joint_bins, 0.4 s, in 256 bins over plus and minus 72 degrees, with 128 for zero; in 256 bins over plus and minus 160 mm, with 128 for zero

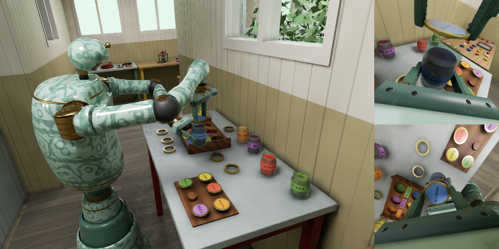R joints 100 14 -77 74 -137 131 -124, 529 -58 266, -1 1 -100, -68 -74 0, 62. L joints 88 26 -106 113 13 -53 -75, 521 -57 171, 69 -64 -34, -68 -73 0, 67. Torso joints 354. Base. Camera 337 -1038 662, 12 91 -40, 99 -16 -6

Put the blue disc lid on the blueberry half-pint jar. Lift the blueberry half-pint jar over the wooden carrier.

128 128 128 128 128 128 128 124 128 128 128 128 128 128 128 128 128 128 128 128
